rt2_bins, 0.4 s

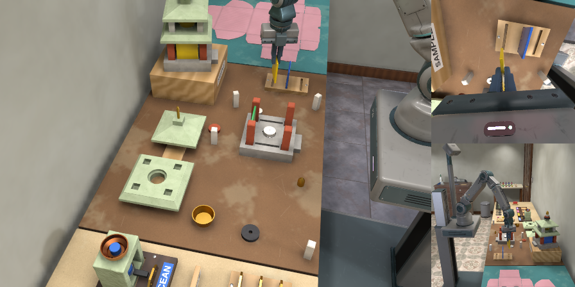R 479 -242 140, 0 0 -100, -96 -28 0, 5. Base. Camera 383 860 873, 18 -67 -72, -96 -26 0

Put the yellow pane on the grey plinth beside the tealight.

0 123 177 147 127 128 186 254 128 128 128
